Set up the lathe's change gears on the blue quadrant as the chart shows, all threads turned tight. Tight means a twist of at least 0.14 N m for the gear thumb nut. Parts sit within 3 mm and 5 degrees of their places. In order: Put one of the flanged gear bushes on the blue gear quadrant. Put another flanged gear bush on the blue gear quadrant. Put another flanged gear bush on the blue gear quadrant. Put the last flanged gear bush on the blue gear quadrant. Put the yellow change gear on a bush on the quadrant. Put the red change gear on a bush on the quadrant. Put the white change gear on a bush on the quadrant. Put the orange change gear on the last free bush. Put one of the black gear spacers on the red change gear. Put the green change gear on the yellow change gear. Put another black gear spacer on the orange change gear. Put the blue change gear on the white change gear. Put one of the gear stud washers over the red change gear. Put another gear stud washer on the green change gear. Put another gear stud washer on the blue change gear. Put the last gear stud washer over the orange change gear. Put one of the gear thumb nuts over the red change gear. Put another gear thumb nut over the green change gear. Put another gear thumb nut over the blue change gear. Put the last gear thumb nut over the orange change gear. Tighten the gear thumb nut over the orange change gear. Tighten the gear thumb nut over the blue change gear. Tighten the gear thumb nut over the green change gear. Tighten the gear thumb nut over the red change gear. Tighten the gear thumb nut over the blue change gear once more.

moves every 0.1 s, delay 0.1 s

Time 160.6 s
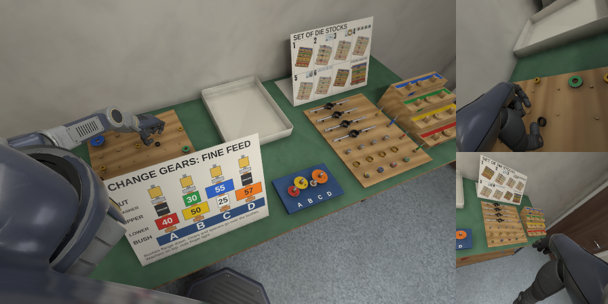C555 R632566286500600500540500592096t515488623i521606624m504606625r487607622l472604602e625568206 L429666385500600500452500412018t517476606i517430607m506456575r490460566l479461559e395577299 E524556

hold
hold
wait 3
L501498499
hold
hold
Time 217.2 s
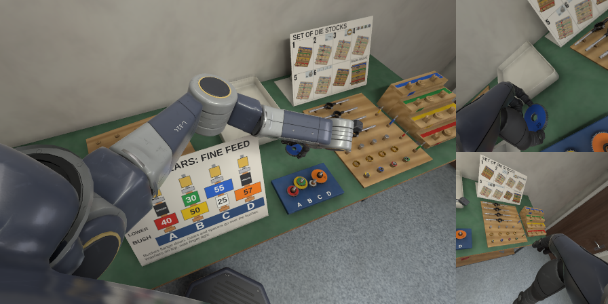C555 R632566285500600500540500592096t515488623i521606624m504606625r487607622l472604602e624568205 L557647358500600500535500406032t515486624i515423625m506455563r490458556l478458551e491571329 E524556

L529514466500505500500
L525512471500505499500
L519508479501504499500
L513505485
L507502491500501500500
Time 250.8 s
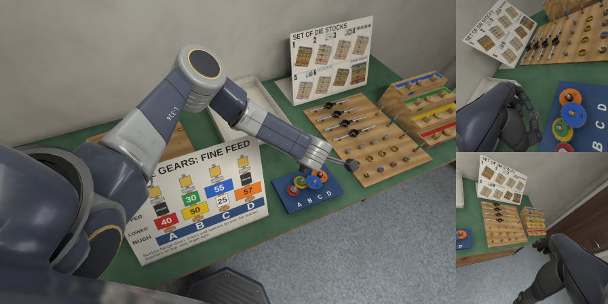C555 R632566286500600500540500592096t515488623i521606624m504606625r487607622l472604602e624569206 L562652346500600500466500406008t518469607i518438608m507455563r489458556l478458551e484560335 E524556

L501516484500495500500
L501508491
L499503496
hold
hold
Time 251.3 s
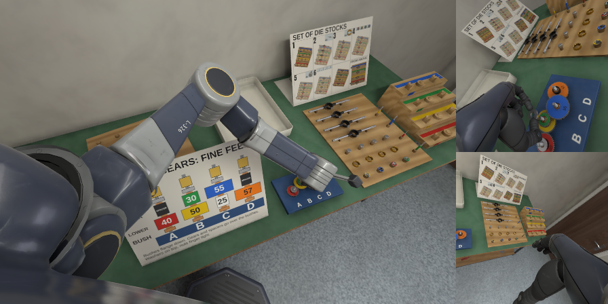C555 R632566286500600500540500592096t515488623i521606624m504606625r487607622l472604602e624569206 L563658340500600500471500404008t518469607i518438608m507455563r489458556l478458551e490565331 E524556

hold
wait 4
L498505500
L499511500
L499512499
L499510499
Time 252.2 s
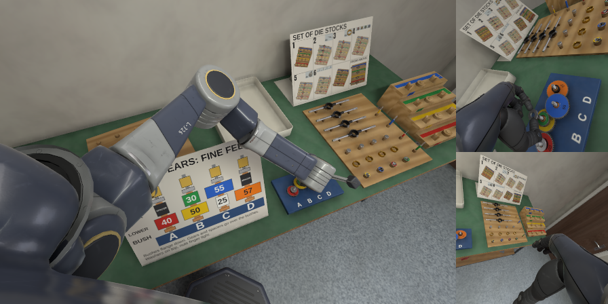C555 R632566286500600500540500592096t515488623i521606624m504606625r487607622l472604602e624569206 L563661340500600499471500404008t518469607i518438608m507455563r489458556l478458551e491567331 E524556

L498509499
L498508500
L499509500
L499510499
L499508499e506503496
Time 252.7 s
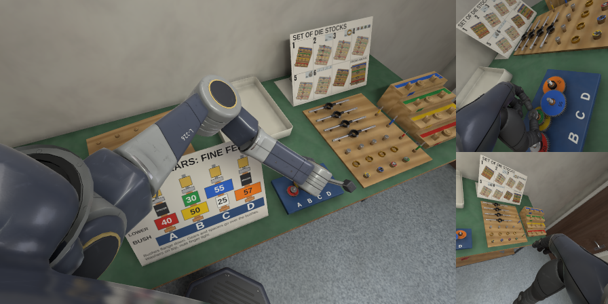C555 R632566286500600500540500592096t515488623i521606624m504606625r487607622l472604602e624569206 L563666340500600500471500404008t518469607i518438608m507455563r489458556l478458551e491571329 E524556

L499504499e503501498
Le502501499
hold
hold
Lt500499499i500503499
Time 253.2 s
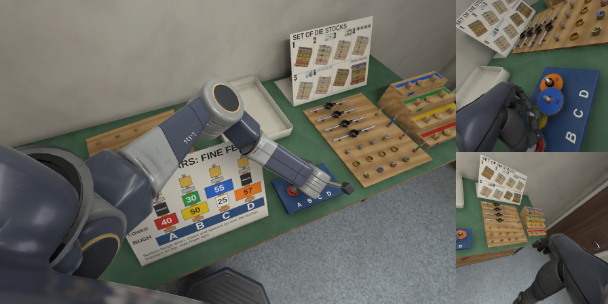C555 R632566286500600500540500592096t515488623i521606624m504606625r487607622l472604602e624569206 L563669340500600500471500404008t518469607i518438608m507455563r489457556l478458551e492572329 E524556

Lt501500500i500501500
Lt500502500i500498500
Lt500503500i500497500
Lt499505500i499494500m500500501r500500501l500500501
L498500500m500501505r500500503l501502503
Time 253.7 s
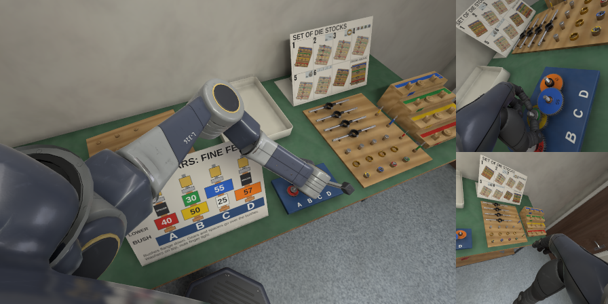C555 R632566286500600500540500592096t515488623i521606624m504606625r487607622l472604602e624569206 L563669340500600500471500404011t518471607i518436608m507455563r489457556l478458551e492572329 E524556

Li499497499m500500506r500501503l500501503
Lm500500506r500502506l501502505
L499496499m500500505r500501505
L499489499m500501505l500500503
L499480502r500500502l500500502
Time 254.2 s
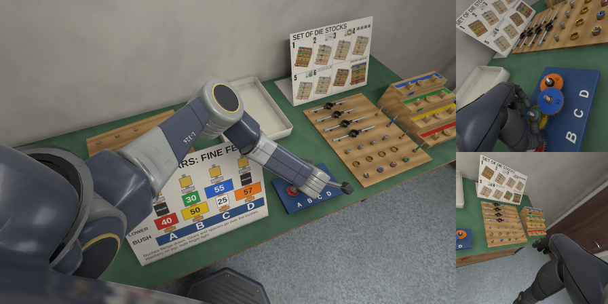C555 R632566286500600500540500592096t515488623i521606624m504606625r487607622l472604602e624569206 L563668340500600500471500404016t517475607i517432608m507456571r490459562l478461557e492571329 E524556

L499471507r500500502
L497465516500502500500l501500501e491477510
L495462527500504500500r500500502l501500501e485472512
L491462534500506500500e479473513
L486464536500508500500
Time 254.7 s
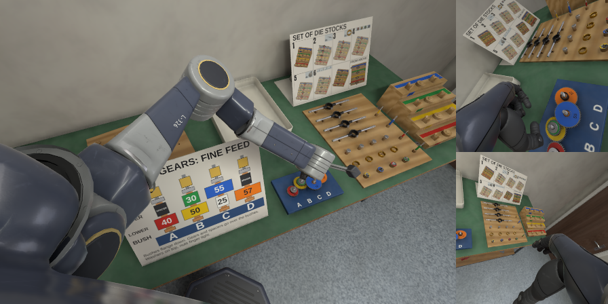C555 R632567286500600500540500592096t515488623i521606624m504606625r487607622l472604602e624569206 L562653348500600500469500405016t517475607i517432608m507456574r490459565l479461559e487561334 E524556

L480468537500509500500
L474471536500510500500
L467474533500511500500e458478508
L461478529500512500500e456478505
L456483524500513500500e453483502
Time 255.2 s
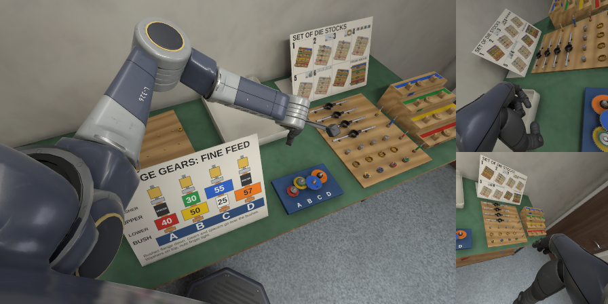C555 R632567285500600500540500592096t515488623i521606624m504606625r487607622l472604602e624569205 L551636367500600500452500412016t517475607i517431608m507456574r490459566l479461560e467549340 E524556

L452487519500513500500e452487499
L449492514500513500500e452488495
L447496510499513499500e454490492
L446499506499513500500e454494489
L446501502500512500500e454498486
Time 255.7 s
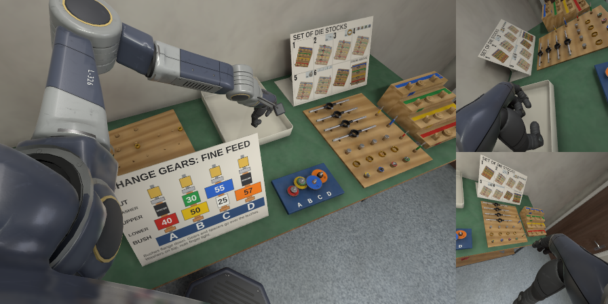C555 R632566285500600500540500592096t515488623i521606624m504606625r487607622l472604602e624569205 L525630377500600500432500426016t517475607i517431608m507456574r490459566l479461560e441540338 E524556

L447504498500512500500e453506483
L447506496500512500500e450518479
L447508494500512500500e449527474
L447509492500512500500e453532470
L448510490500512500500e460533468
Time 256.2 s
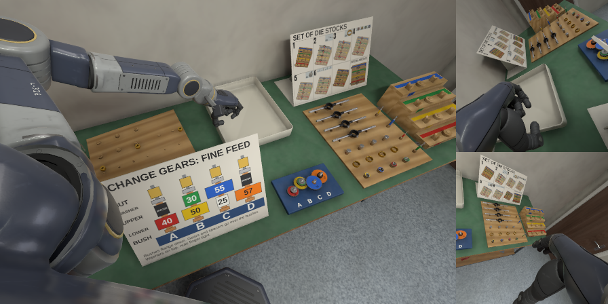C555 R632567285500600500540500592096t515488623i521606624m504606625r487607622l472604602e624569205 L496633377500600500418500443016t517475607i517431608m507456574r490459566l479461560e414546327 E524556

L449511488500511500500
L449513487500511501500
L450514486500511501500
L451514485500510500500e481520469
L451515485500510500500
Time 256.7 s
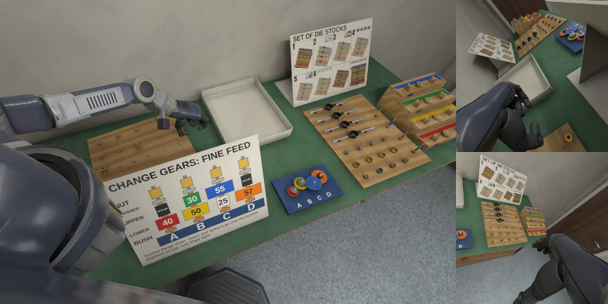C555 R632567286500600500540500592096t515488623i521606624m504606625r487607622l472604602e624570205 L469640371500600500408500461016t517475607i517431608m507456574r490459566l479461560e396563308 E524556

L451516484500510501500
L452516483500509501500
L453517481499509500500e493511477
L453518480499509500500e495509480
L454518480500508501500e496508481
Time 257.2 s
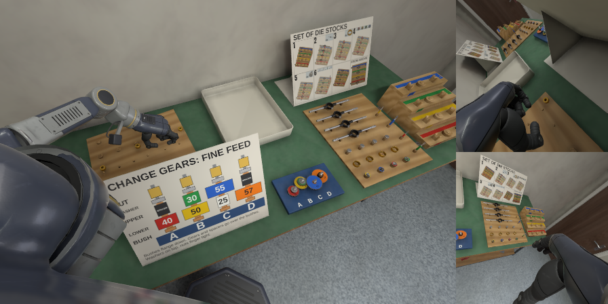C555 R632566286500600500540500592096t515488623i521606624m504606625r487607622l472604602e624569206 L442648362501600500403501477016t517475607i517431608m507456574r490459566l479461560e389571292 E524556

L455519479500508501500e498509484
L455520478500508500500e499509487
L455521478500508500500e500508490
L460519479500507501500
L467516482500506501500
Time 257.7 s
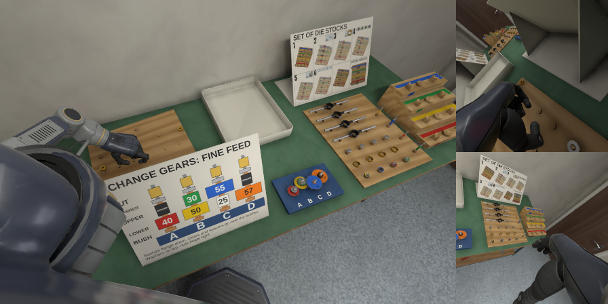C555 R632566286500600500540500592096t515488623i521606624m504606625r487607622l472604602e624569206 L418659350501600500400501492016t517475607i517431608m507456574r490459566l479461560e388576283 E524556

L475513486499504501500
L483509490499503500500
L490505493
L495502497
hold
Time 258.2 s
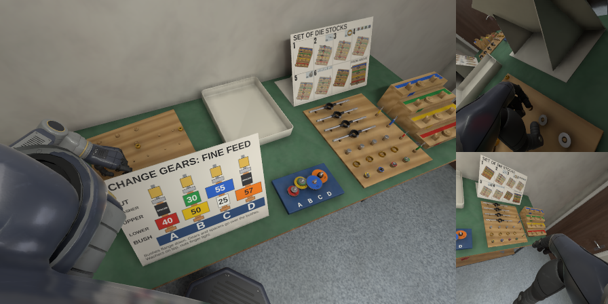C555 R632566286500600500540500592096t515488623i521606624m504606625r487607622l472604602e625569206 L405665344501600500400501499016t517475607i517431608m507456574r490459566l479461560e389579281 E524556

hold
hold
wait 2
L501499499
hold
hold
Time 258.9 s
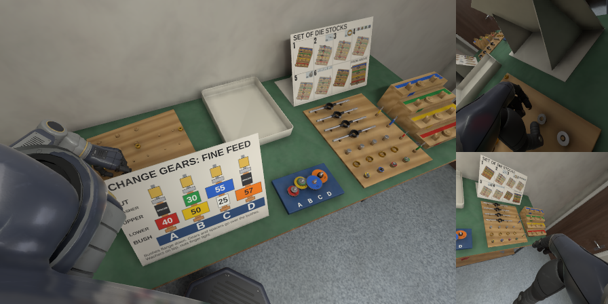C555 R632566286500600500540500592096t515488623i521606624m504606625r487607622l472604602e625569206 L405666344500600500400500499016t517475607i517431608m507456574r490459566l479461560e389579281 E524556

hold
L500507499t500502500i500498500
L500514499
L500516500500501500500e505506507
L499515500e505505508
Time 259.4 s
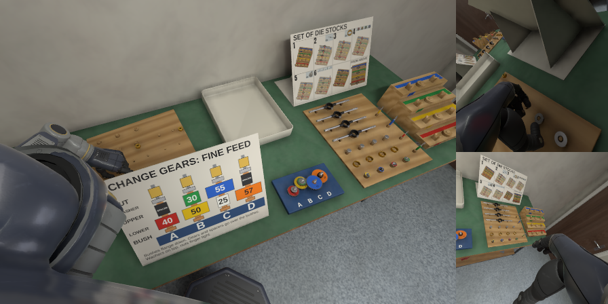C555 R632566286500600500540500592096t515488623i521606624m504606625r487607622l472604602e625569206 L405670344501600500400501499019t517477607i517430608m507456574r490459566l479461560e390581282 E524556

L500513499
L501511499
L500508499
L499505499
L500502499
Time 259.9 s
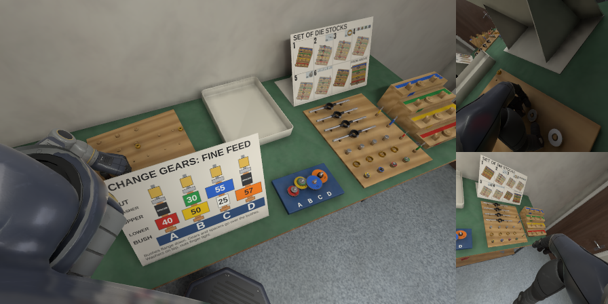C555 R632566286500600500540500592096t515488623i521606624m504606625r487607622l472604602e625569206 L405676344500600499400500500019t517477607i517430608m507456574r490459566l479461560e392584285 E524556

hold
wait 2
Lt500495500i500505500
hold
Li500505500
Lt500498500i501505500
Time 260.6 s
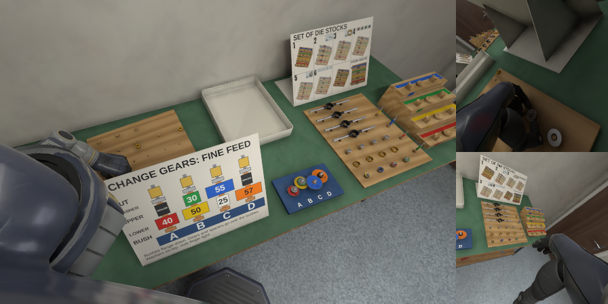C555 R632566286500600500540500592096t515488623i521606624m504606625r487607622l472604602e625569206 L405676344500600500400500500013t517473607i517434608m507456574r490459566l479461560e393585285 E524556

Li501505500
Lt500498500i500505500
Lt500501499i500501499
Lt500499498i500502498m500500499r500500499l500500499
Lt501496498i501504498m500500497r500500497l500500497
Lt500497499i500503499l501500497
L499496499i501504499m500500497r500500497
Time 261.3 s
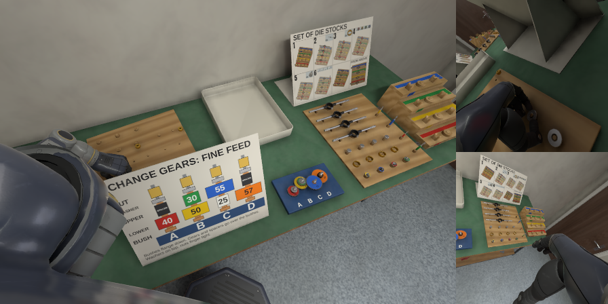C555 R632566286500600500540500592096t515488623i521606624m504606625r487607622l472604602e624569206 L405676344500600500400500500009t517471606i518438607m507456573r490459565l479461558e393585285 E524556

L500491499t500498499i501505498m500500497r500500497l501499498
L501482500t500497499m500500497l500500498
L503472501m500500497r500500497l500500498e491484492
L513469507501499500500m500500497l500500498e491481495
L528473515500497500500m500500497r500499497l500499498e495486502
